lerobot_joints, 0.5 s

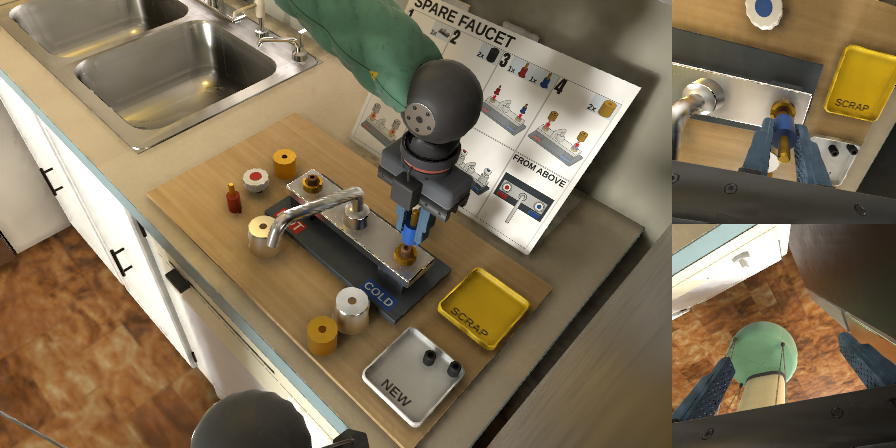R joints -7 27 -11 132 28 -115 29, 467 -276 981, 0 0 -100, 0 -100 0, 110. L joints 86 15 -110 86 -93 69 -96, 794 -80 1052, 0 0 -100, 22 -98 0, 22. Torso joints 944. Base. Camera 451 -398 1575, 37 54 -75, 85 -53 3
{"right_j1.pos": -7.5, "right_j2.pos": 27.3, "right_j3.pos": -11.3, "right_j4.pos": 132.1, "right_j5.pos": 27.5, "right_j6.pos": -115.2, "right_j7.pos": 28.8, "right_grip.pos": 100, "left_j1.pos": 86.4, "left_j2.pos": 15.3, "left_j3.pos": -109.8, "left_j4.pos": 85.7, "left_j5.pos": -92.8, "left_j6.pos": 68.6, "left_j7.pos": -95.6, "left_grip.pos": 20, "t1.pos": 943.6, "forward.pos": 0.0, "left.pos": 0.0, "turn_left.pos": 0.0}

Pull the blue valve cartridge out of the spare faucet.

{"right_j1.pos": -7.4, "right_j2.pos": 27.3, "right_j3.pos": -11.3, "right_j4.pos": 132.0, "right_j5.pos": 27.5, "right_j6.pos": -115.2, "right_j7.pos": 28.8, "right_grip.pos": 100, "left_j1.pos": 83.1, "left_j2.pos": 10.9, "left_j3.pos": -108.0, "left_j4.pos": 68.3, "left_j5.pos": -89.7, "left_j6.pos": 69.2, "left_j7.pos": -108.8, "left_grip.pos": 11, "t1.pos": 943.5, "forward.pos": 0.0, "left.pos": 0.0, "turn_left.pos": 0.0}
